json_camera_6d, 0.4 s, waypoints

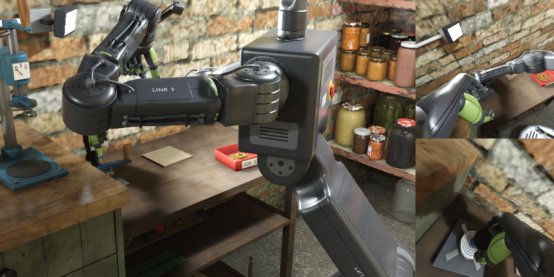R -351 53 1600, 0 93 37, -57 -31 76, 37, tips 14 11 124, 14 83 126, 7 44 65, -9 41 58, -22 41 52. L -145 -147 1305, 24 80 55, 61 31 -73, 25, tips 15 -19 124, 15 -75 125, 6 -44 74, -10 -40 66, -21 -39 60. Base. Camera 750, 1 -93 -37
{"right": {"position": [-0.351, 0.053, 1.600], "rotation": [-0.822, 0.211, -0.529, -0.570, -0.309, 0.761], "gripper": 0.037, "thumb": [0.014, 0.011, 0.124], "index": [0.014, 0.083, 0.126], "middle": [0.007, 0.044, 0.065], "ring": [-0.009, 0.041, 0.058], "little": [-0.022, 0.041, 0.052]}, "left": {"position": [-0.145, -0.147, 1.305], "rotation": [0.752, -0.510, 0.418, 0.614, 0.310, -0.726], "gripper": 0.025, "thumb": [0.015, -0.019, 0.124], "index": [0.015, -0.075, 0.125], "middle": [0.006, -0.044, 0.074], "ring": [-0.010, -0.040, 0.066], "little": [-0.021, -0.039, 0.060]}, "base": [0.000, 0.000, 0.000]}

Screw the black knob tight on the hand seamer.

{"right": {"position": [-0.349, 0.052, 1.603], "rotation": [-0.128, 0.363, -0.923, -0.992, -0.051, 0.117], "gripper": 0.039, "thumb": [0.015, 0.010, 0.124], "index": [0.015, 0.083, 0.126], "middle": [0.007, 0.044, 0.073], "ring": [-0.010, 0.040, 0.064], "little": [-0.021, 0.040, 0.058]}, "left": {"position": [-0.145, -0.147, 1.306], "rotation": [0.753, -0.500, 0.428, 0.617, 0.308, -0.724], "gripper": 0.026, "thumb": [0.015, -0.019, 0.124], "index": [0.015, -0.074, 0.125], "middle": [0.006, -0.044, 0.074], "ring": [-0.010, -0.040, 0.066], "little": [-0.021, -0.039, 0.060]}, "base": [0.000, 0.000, 0.000]}
